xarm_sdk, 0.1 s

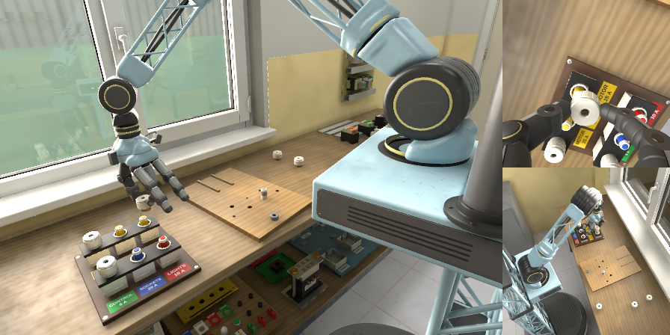R 655 291 143, -1 0 -100, -99 -16 1, 32, tips 0 -30 176, 30 125 157, 0 25 178, -30 125 157. Camera -50 644 544, 60 -69 -41, -77 -64 -5
arm.set_servo_cartesian([655.4, 291.4, 143.2, 179.3, 0.0, -80.8])
arm.set_gripper_position(180)
arm.move_thumb(0.0, -30.2, 176.2)
arm.move_index(30.3, 124.7, 156.8)
arm.move_middle(0.0, 25.5, 178.3)
arm.move_ring(-30.3, 124.6, 156.8)

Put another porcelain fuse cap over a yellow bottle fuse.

arm.set_servo_cartesian([671.1, 340.9, 141.3, 179.6, 0.2, -67.8])
arm.set_gripper_position(97)
arm.move_thumb(0.0, -19.6, 173.3)
arm.move_index(30.3, 124.7, 156.7)
arm.move_middle(0.0, 10.9, 173.4)
arm.move_ring(-30.3, 123.9, 157.5)
